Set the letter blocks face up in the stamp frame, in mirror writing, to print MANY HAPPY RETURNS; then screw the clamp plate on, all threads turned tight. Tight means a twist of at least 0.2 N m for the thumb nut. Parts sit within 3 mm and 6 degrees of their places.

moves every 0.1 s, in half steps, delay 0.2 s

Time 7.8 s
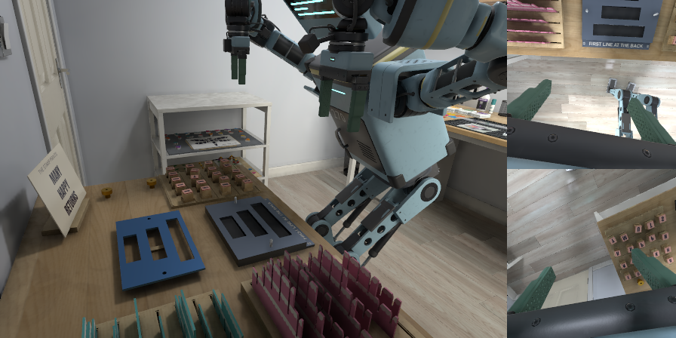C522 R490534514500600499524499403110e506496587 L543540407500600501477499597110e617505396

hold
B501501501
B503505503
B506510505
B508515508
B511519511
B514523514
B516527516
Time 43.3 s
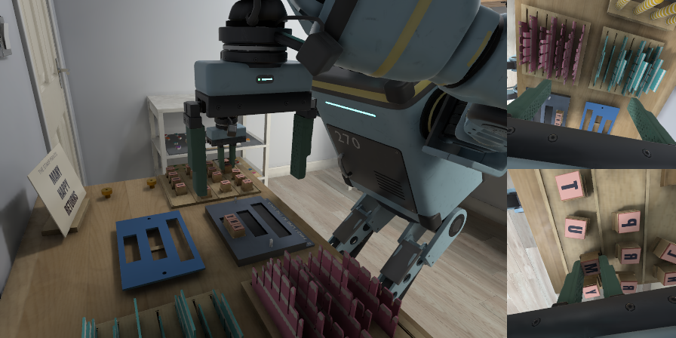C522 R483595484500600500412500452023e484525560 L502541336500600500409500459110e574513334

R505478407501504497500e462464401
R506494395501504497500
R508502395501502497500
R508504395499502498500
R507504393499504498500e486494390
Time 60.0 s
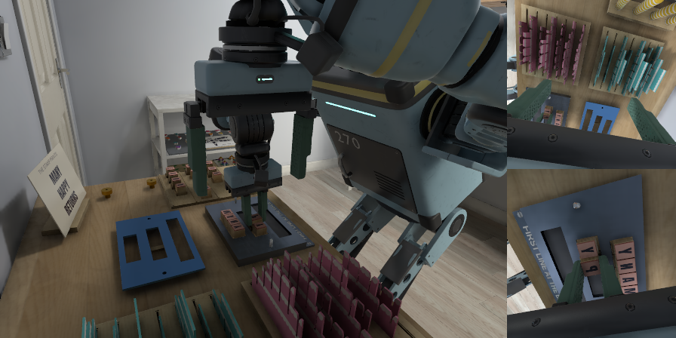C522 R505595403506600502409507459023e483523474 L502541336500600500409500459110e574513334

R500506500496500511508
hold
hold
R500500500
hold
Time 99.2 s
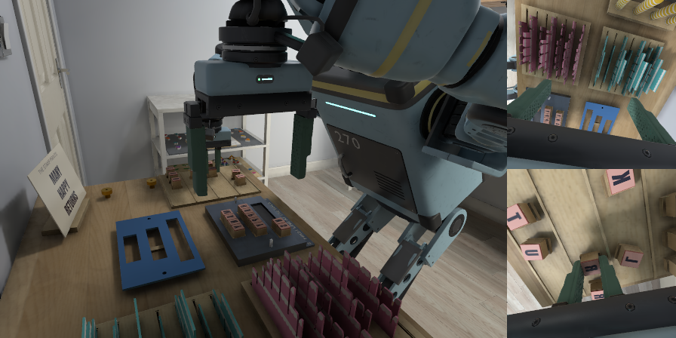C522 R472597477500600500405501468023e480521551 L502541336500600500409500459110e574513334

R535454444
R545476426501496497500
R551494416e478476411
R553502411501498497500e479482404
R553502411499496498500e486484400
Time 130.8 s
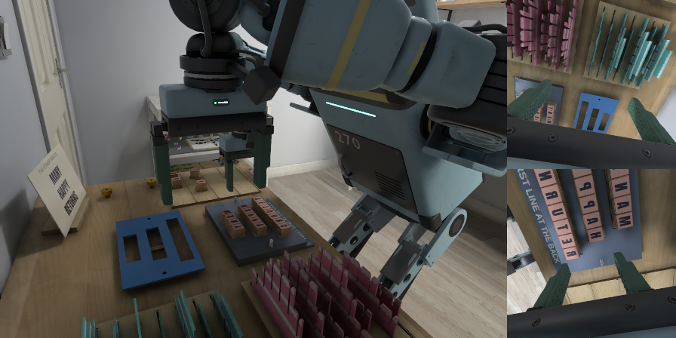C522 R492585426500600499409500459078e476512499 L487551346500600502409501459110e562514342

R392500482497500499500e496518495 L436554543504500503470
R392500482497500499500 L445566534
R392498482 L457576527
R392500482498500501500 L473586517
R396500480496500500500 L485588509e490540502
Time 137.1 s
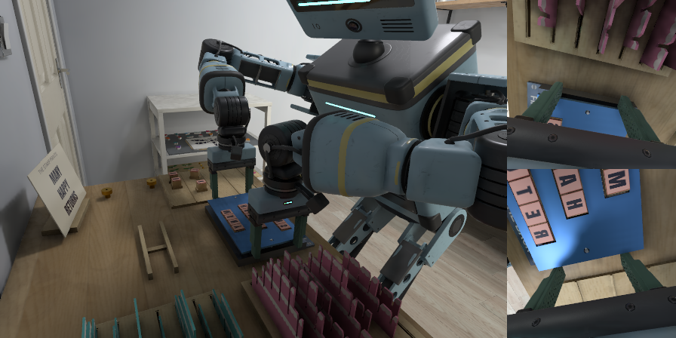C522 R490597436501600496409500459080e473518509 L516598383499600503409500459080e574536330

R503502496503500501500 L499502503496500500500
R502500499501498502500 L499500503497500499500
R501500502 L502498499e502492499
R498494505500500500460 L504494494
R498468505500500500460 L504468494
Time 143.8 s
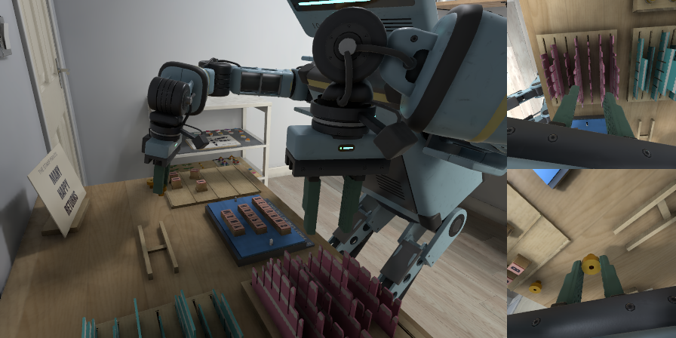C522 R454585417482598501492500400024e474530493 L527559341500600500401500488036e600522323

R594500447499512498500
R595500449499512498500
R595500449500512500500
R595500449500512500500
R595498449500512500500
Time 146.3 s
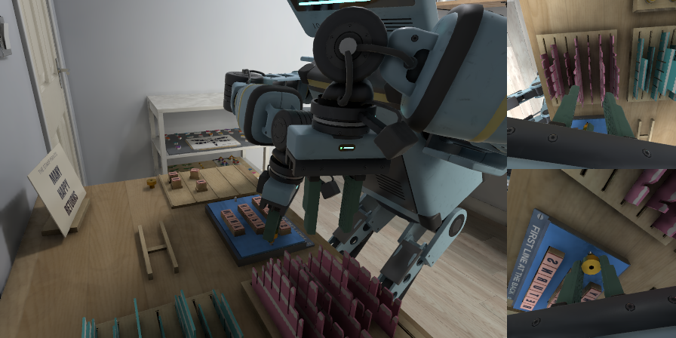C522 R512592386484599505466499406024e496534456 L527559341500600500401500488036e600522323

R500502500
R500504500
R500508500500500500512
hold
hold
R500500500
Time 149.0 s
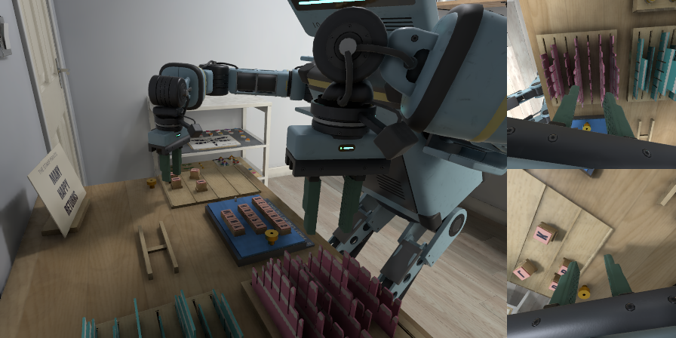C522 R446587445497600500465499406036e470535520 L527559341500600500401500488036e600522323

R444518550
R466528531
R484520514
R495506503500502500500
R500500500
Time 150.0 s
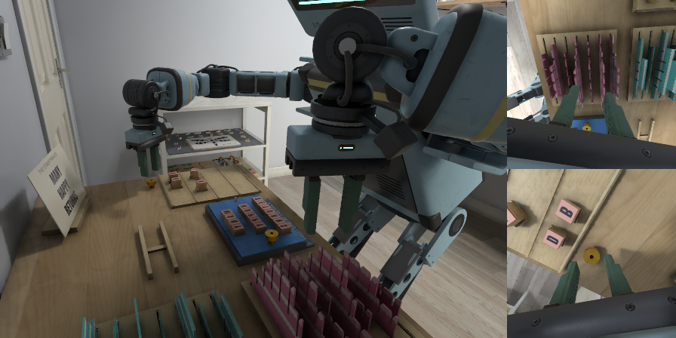C522 R431591459500600499464499407036e471537525 L527559341500600500401500488036e600522323

R500522500500524500500
R500522500500522500500
R500524500500514500500
R500524500
R500516500
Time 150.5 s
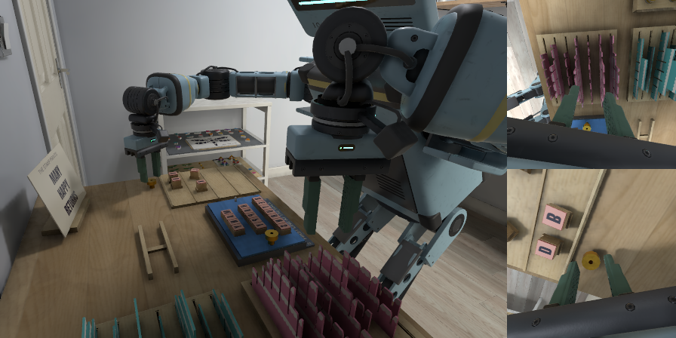C522 R431596459500600500449500414036e471538525 L527559341500600500401500488036e600522323

R500508500
hold
hold
R500500500500500500478
hold
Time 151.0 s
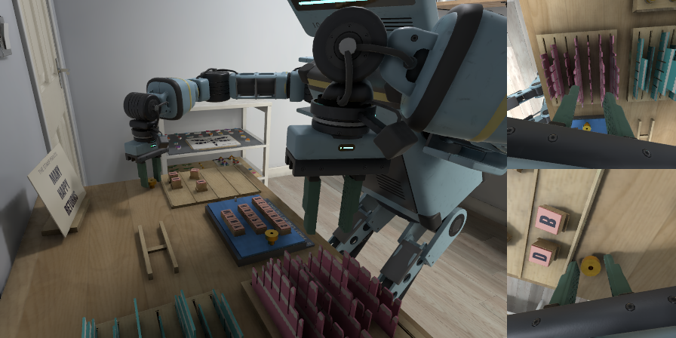C522 R431599459500600500449500414036e471540524 L527559341500600500401500488036e600522323

hold
hold
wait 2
R500468500 L495502518
R504438498500498500500 L489504538
R522432490500490500500 L484504556
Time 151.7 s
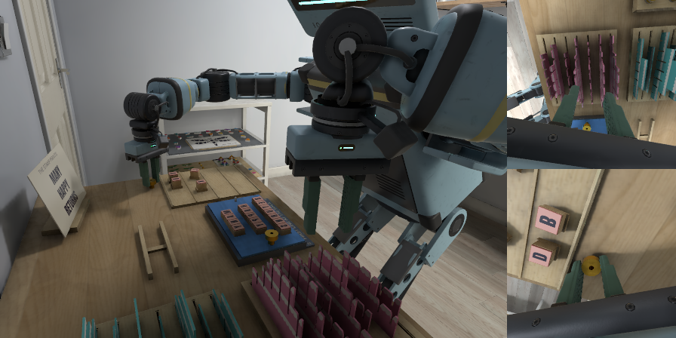C522 R431599459500600500448500414025e471540524 L527559341500600500401500488036e600522323

R543448480500478500500 L481506568
R562470471500470500500 L479506574
R572490466500464500500 L479506574
R576500464500462500500 L479506574
R578500463499462498500 L479506574e454488519
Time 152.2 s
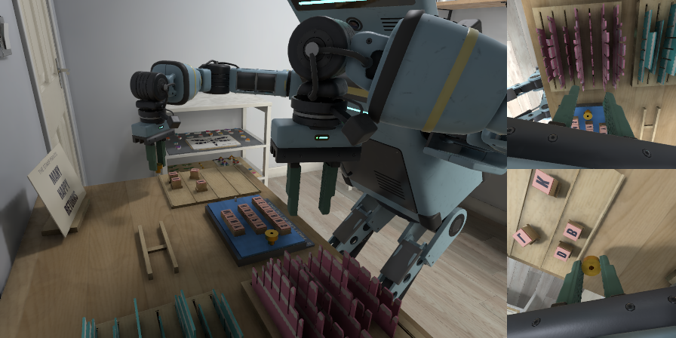C522 R442586454499600500464500407024e471534525 L522560358500600500401500488036e589521326

R578500463501462497500e499494483 L479508574e453488522
R578500463500462500500 L481514573e453494522
R578500463500462500500 L483526568e455502521
R578500463499462498500 L483540559e457510520
R576500464499462498500 L486554546e464516517
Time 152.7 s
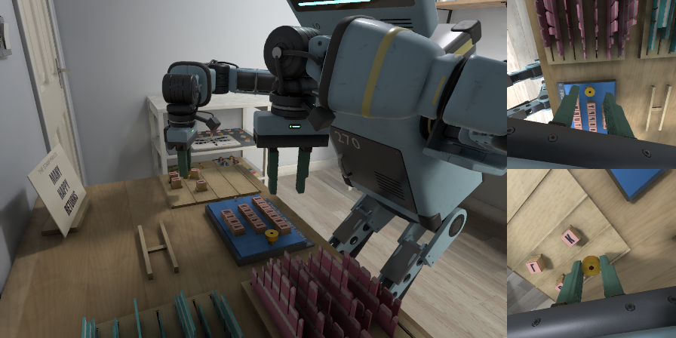C522 R461586445499600500497500400024e471534522 L517562376500600500401500487036e578519331

R576500464500462500500 L489564534
R578500463500462500500 L495570518
R573500463500464500500 L499568507
R562508471500470500500 L501556502
R545514479499472498500 L500538500
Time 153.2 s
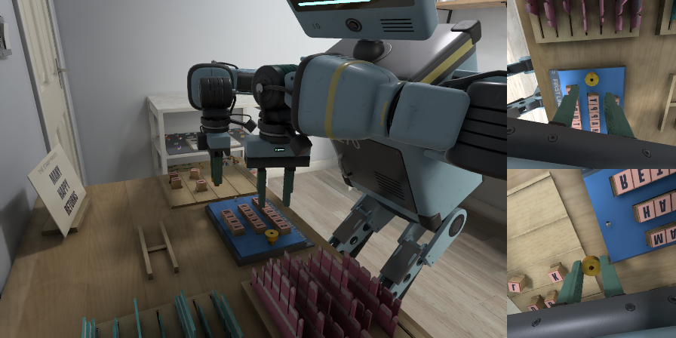C522 R482586435499600500533500405024e470534512 L514577388501600500401500487036e569524334

R525512488499452498500 L497520499
R507504497500428500500
R500500500500418500500e500496500 L500500500
R500500500500416500500
R500498500500416500500
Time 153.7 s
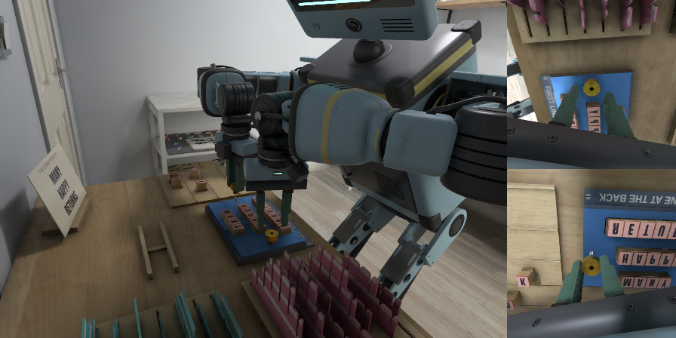C522 R493588431500600499575500434024e471535505 L514586388500600500401500487036e569529334

R500500500500422500500
R498500501500452500500
R500500500500482500500
hold
R500500500
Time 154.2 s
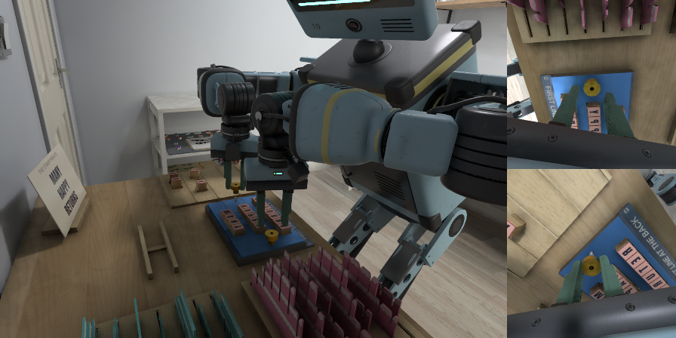C522 R492588431500600499599500489024e471536505 L514586388500600500401500487036e569529334

hold
R500508500 L500506500
R502514499 L500514500
R502514499 L500518500
R500510500 L500518500
R500506500 L500518500
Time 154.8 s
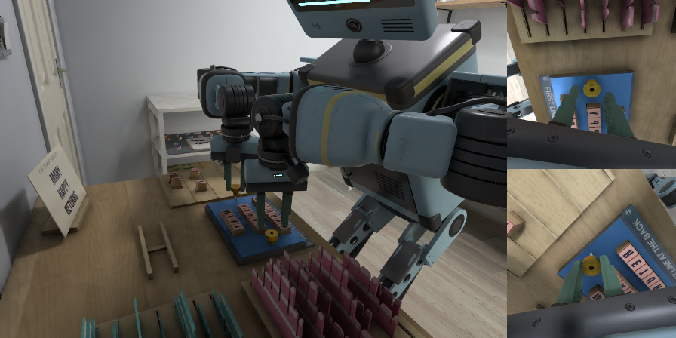C522 R493590431500600499599500490024e471537505 L514588388500600500401500487036e569530334

R500506500 L500518500498500501500
R500506500 L499516498
R500506500 L500512500
L500508500
hold
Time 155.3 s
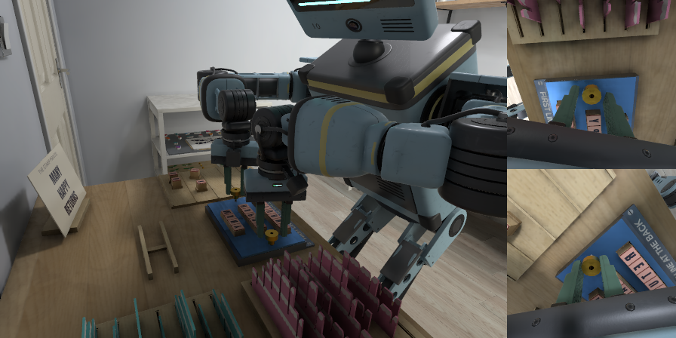C522 R493592431500600499599500490024e471538505 L514593388500600499401500487036e568532334

L500500500
hold
R500500500
R500504500
R500508500 L500500500500500500478
R500506500
hold
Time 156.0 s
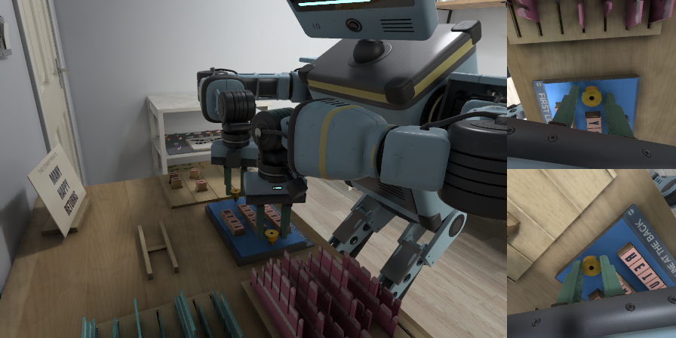C522 R493593431500600499599500490024e471538505 L514593388500600499401500487035e568533334

hold
R500502500500506500500 L500500500500508500500
R500502500500542500500 L500500500500544500500e502494499
R500502500500582500500 L500500500501582497500
R502502499500600500500e500496500 L500500500501598497500
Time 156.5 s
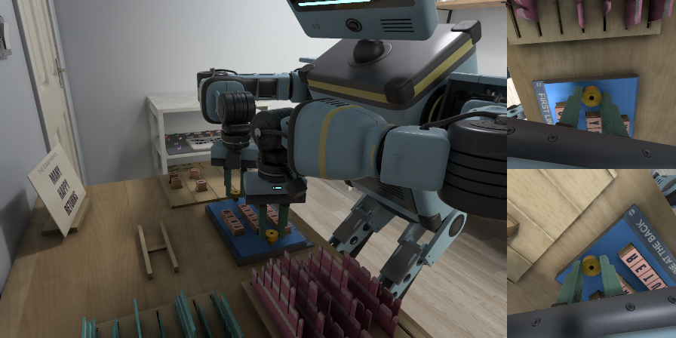C522 R492593431500600499599500488024e471538505 L514593388500600499401500490026e568533334

R502502499500604500500 L500500500499602498500
R502502499500604500500 L500500500499604498500
R502502499500604500500 L500500500499604498500e500496500
R502502499500604500500 L500500500499604498500
R501502497500604500500 L500500500499604498500
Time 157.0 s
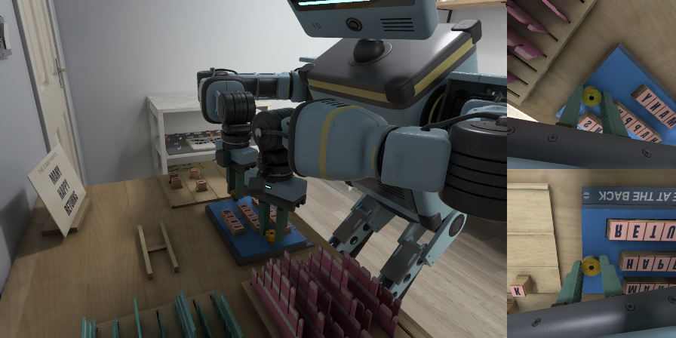C522 R492593431500600499545500411024e471538505 L514593388500600500435500576026e569533334

R501502497500602500500e500498496 L500500500499604498500
R501502497500602500500 L498500501499604498500e498498501
R501502497500604500500 L498500501499604498500
R501502497500604500500 L498500501499604498500
R501502497500602500500 L498500501499602498500e498500501
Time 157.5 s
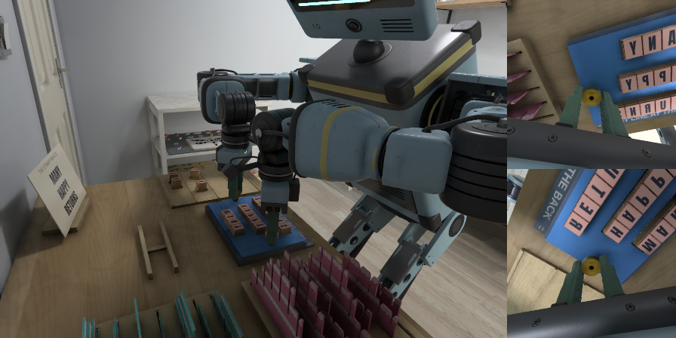C522 R492593431500600500452500412024e471538505 L514594388500600500527500596026e569533334

R501502497500604500500 L498500501499604498500
R501502497500604500500 L499500503499604498500
R501502497498604501500e500498500 L499500503501604497500e500498500
R501502497498604501500 L501500502501604497500
R501502497500604500500 L501500502502604499500
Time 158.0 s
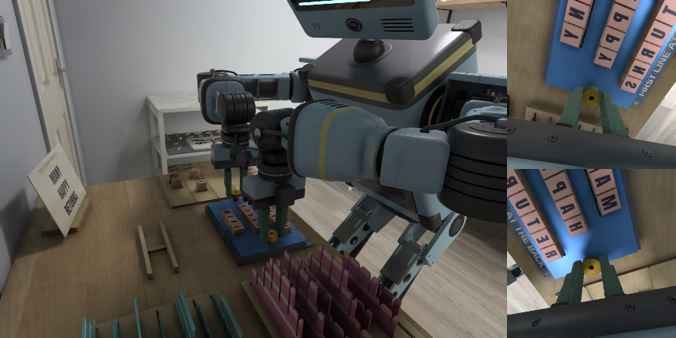C522 R492593431500600500402500481024e471539505 L514594388500600499591500541026e568534334

R501502497500604500500 L501500502501604497500
R501502497498602501500 L501500502499604498500e498500501
R499502498501604502500e500498496 L501500502499604498500
R499502498501604502500 L501500502501604497500
R499502498498604501500 L501500502501604497500e500498500
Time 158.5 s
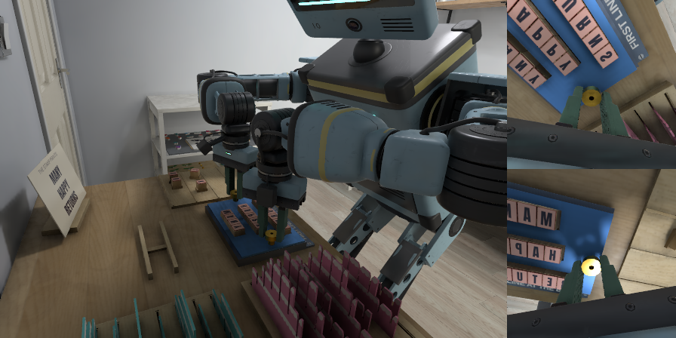C522 R493593431500600499429500571024e471540505 L514594388500600499585500447026e568534334

R499502498498604501500 L501500502499604498500
R499502498500604500500 L501500502499604498500
R499502498500604500500 L501500502498604496500
R499502498501604502500e501496497 L500500500498604496500e496496502
R499502498501596502510 L500500500501596497510
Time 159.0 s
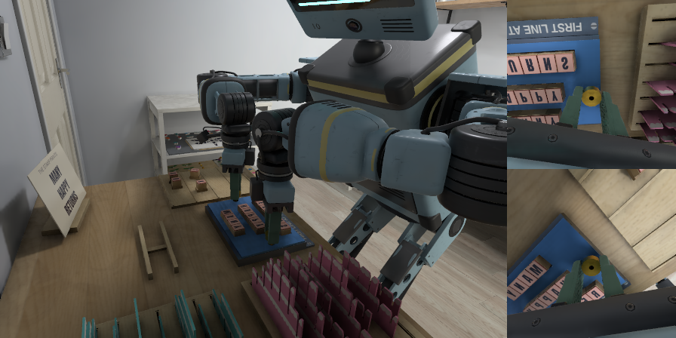C522 R493593431500600500528500596024e471540505 L514594388500600500494500400026e568535334

R499502498500560500509 L500500500502560499507
R500502500500522500500 L500500500500522500500
hold
R500500500500492500500 L502500499500492500500
R500498500500454500500 L502502499500454500500
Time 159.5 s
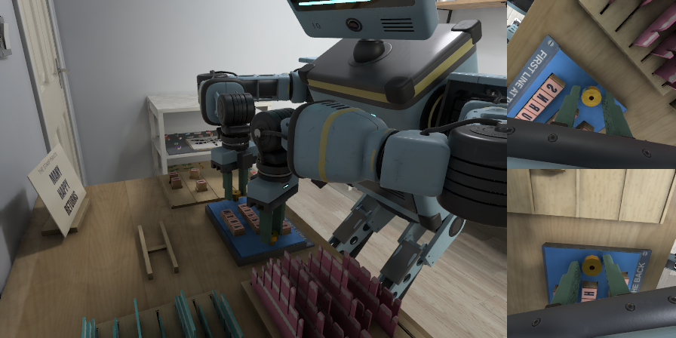C522 R492594430500600500575500566033e471540505 L513594388500600500442500419033e568535334

R502498499500414500500 L500502500500414500500e498498501
R500500500500396500500 L498500501501394502500
R500500500500394500500e500494500 L500498500499392503500e500496500
R500500500500392500500 L500500500499390503500
R500500500500392500500 L500500500501390502500e502494499
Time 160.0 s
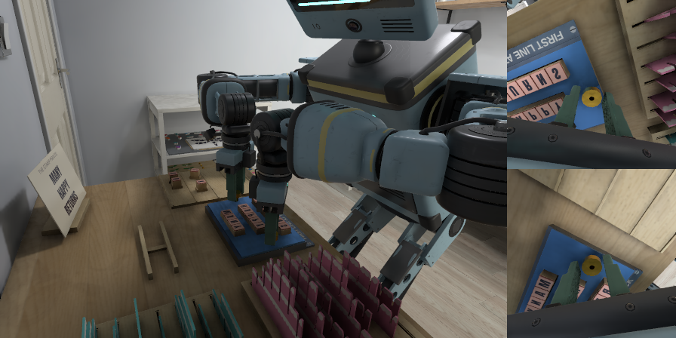C522 R493594430500600500531500595033e471540505 L514594388500600500491500400033e568535334

R500502500500392500500 L500500500501390502500
R500500500500392500500 L500500500501390502500
R500500500500392500500 L500500500501392502500e500500500
R500500500500392500500 L500500500500392500500
R500500500500392500500 L500500500500392500500
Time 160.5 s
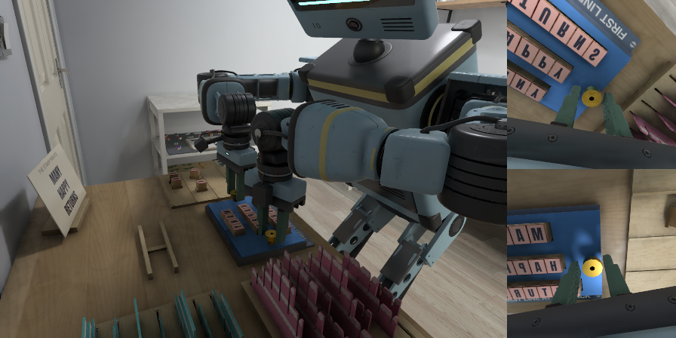C522 R493594430499600499436500577033e471539505 L514594388500600500581500442033e568534334

R500500500502392499500e500494500 L500500500499390503500e500496500
R500500500502394499500 L500500500499390503500
R500500500499392498500 L500500500501390502500
R500500500499392498500 L500500500501390502500e500496500
R500500500500392500500 L500500500501392502500
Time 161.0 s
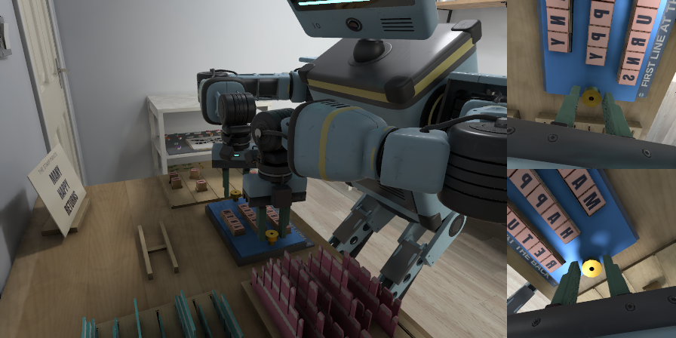C522 R493594430500600500403499476033e471539505 L514594388500600500587500549033e568534334

R500500500500392500500e500494500 L500500500501392502500
R500500500500394500500 L500500500501392502500
R500500500500392500500 L500500500501390502500e500496500
R500500500500392500500 L500500500501390502500
R500500500500392500500 L500498500501392502500
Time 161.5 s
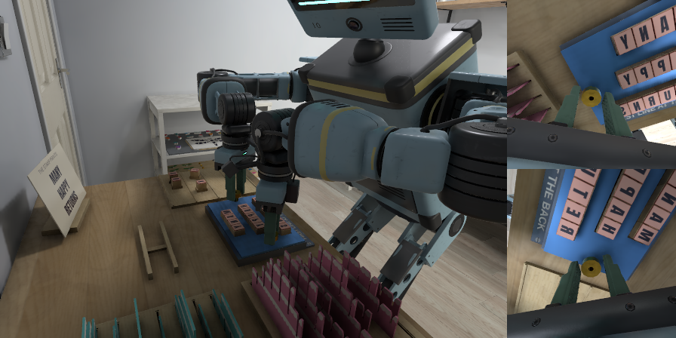C522 R493594430500600499469499405033e471539505 L514594388500600500504500600033e568533334

R500500500500392500500e500494500 L500500500500392500500e497496504
R500500500500394500500 L500502500500392500500
R498500501500392500500 L500500500499390503500
R500500500502392499500 L500500500499390503500e500496500
R500500500500392500500 L500500500501390502500
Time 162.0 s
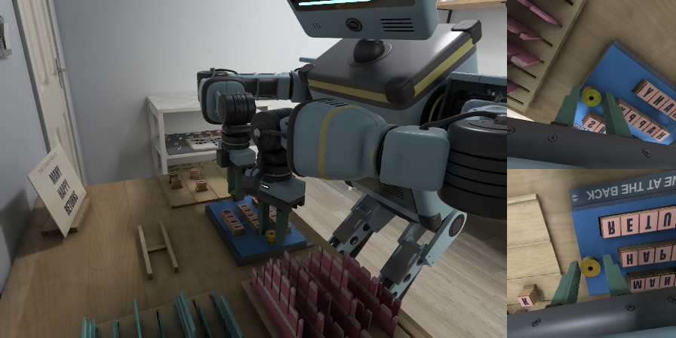C522 R493593430500600499556499417033e471538505 L514594388500600500423501564033e568533334

R500500500500392500500 L500500500501390502500
R500500500500400500500e500494500 L500500500501398502500e502496499
R500500500500436500500 L500500500501436502500
L500500500500478500500
R500500500
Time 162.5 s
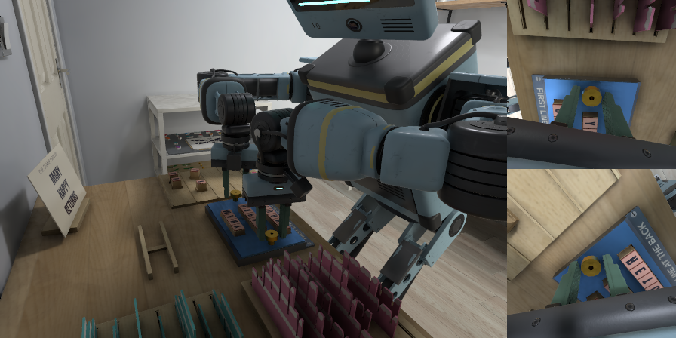C522 R493594430500600499600500503033e471538505 L514594388500600500405500468033e568533334

R500500500500500500500
hold
R500500500500500500481 L500500500500500500481
hold
hold
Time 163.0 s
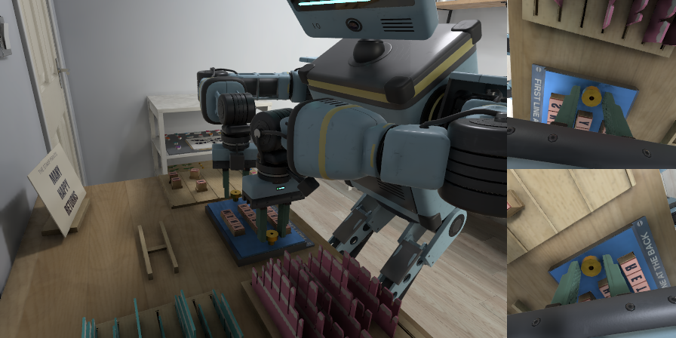C522 R493594431500600499599500513033e471538505 L514594388500600500409500459032e568532334

hold
R500500500500508500500 L500500500500508500500
R500500500500546500500 L500500500500546500500
R500500500500586500500 L500500500500586500500
R500500500500606500500 L500500500499606498500e500496500
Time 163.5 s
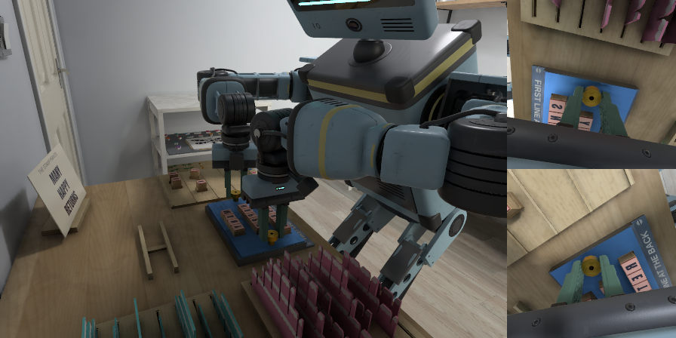C522 R492594431500600499600500506024e471538505 L514594388500600500406500465024e568532334

R500500500500610500500 L500500500499610498500
R502500499500610500500 L500500500499610498500
R502500499500608500500e500496500 L500500500499608498500
R502500499500608500500 L500500500498608496500
R502500499500610500500 L500500500498610496500e498496501
